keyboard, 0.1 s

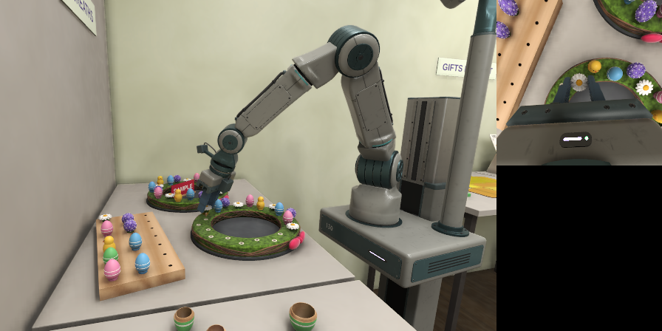R -116 281 800, -35 91 21, 51 0 86, 33. Base. Camera 358, 1 19 98, 100 -3 0

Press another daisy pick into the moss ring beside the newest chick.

> f5 x12
